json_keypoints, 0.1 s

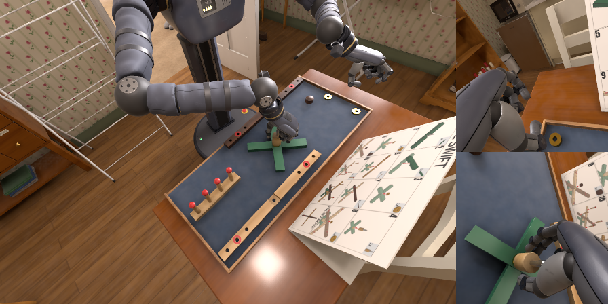R 522 -61 77, -15 -22 -96, 54 80 -27, 37, tips 15 21 125, 24 72 125, 6 73 125, -10 40 66, -22 39 60. L 589 260 141, 36 3 -93, -71 -64 -29, 22, tips 16 -21 107, 17 -72 108, 6 -43 74, -10 -40 66, -21 -39 59. Base. Camera 811 -358 659, -50 19 -85, 55 82 -14
{"right": {"points": [540.1, -34.5, 192.3, 506.6, -83.3, 84.2, 537.4, -38.1, 69.1], "thumb": [14.9, 20.9, 124.7], "index": [23.9, 72.5, 125.3], "middle": [6.1, 72.7, 125.1], "ring": [-9.8, 40.5, 65.7], "little": [-21.7, 39.1, 59.7]}, "left": {"points": [546.0, 256.5, 253.2, 574.1, 246.2, 135.1, 604.1, 273.1, 147.4], "thumb": [16.4, -20.9, 106.9], "index": [16.6, -72.4, 108.0], "middle": [6.2, -43.4, 74.1], "ring": [-9.9, -39.9, 65.8], "little": [-21.3, -38.5, 58.9]}, "base": [0.0, 0.0, 0.000]}

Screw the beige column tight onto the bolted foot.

{"right": {"points": [527.8, -29.5, 192.8, 518.1, -87.4, 84.4, 527.0, -33.6, 69.6], "thumb": [15.0, 21.6, 124.6], "index": [23.9, 71.9, 125.3], "middle": [6.1, 72.3, 125.0], "ring": [-9.8, 40.5, 65.2], "little": [-21.4, 39.1, 59.3]}, "left": {"index": [16.6, -72.7, 108.1], "middle": [6.2, -43.5, 73.4], "little": [-20.7, -38.6, 58.2]}}
